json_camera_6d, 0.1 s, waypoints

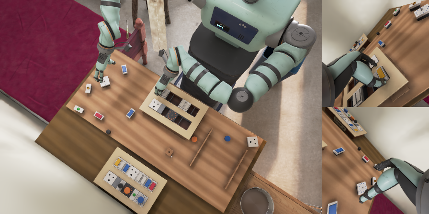R -231 -152 1002, 0 25 97, -55 81 -20, 81, tips 13 -10 103, 18 89 104, 3 90 105. L 2 -83 1061, 0 24 97, 55 -81 20, 28, tips 13 -12 105, 13 -68 106, 5 -37 62. Base. Camera 1107, 0 -24 -97
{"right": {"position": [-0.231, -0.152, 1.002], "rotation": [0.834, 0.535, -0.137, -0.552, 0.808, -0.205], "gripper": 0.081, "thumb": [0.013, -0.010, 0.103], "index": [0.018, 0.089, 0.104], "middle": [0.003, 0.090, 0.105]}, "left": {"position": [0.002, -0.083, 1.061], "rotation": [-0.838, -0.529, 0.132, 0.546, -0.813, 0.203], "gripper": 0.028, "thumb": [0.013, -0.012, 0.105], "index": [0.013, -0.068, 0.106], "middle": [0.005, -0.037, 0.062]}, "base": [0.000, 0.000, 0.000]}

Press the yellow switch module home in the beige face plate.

{"right": {"position": [-0.230, -0.152, 1.001], "rotation": [0.834, 0.534, -0.136, -0.551, 0.809, -0.203], "gripper": 0.081, "thumb": [0.013, -0.010, 0.103], "index": [0.018, 0.089, 0.104], "middle": [0.003, 0.090, 0.105]}, "left": {"position": [0.003, -0.083, 1.060], "rotation": [-0.838, -0.531, 0.124, 0.546, -0.812, 0.206], "gripper": 0.009, "thumb": [0.013, -0.024, 0.105], "index": [0.013, -0.052, 0.106], "middle": [0.005, -0.037, 0.063]}, "base": [0.000, 0.000, 0.000]}
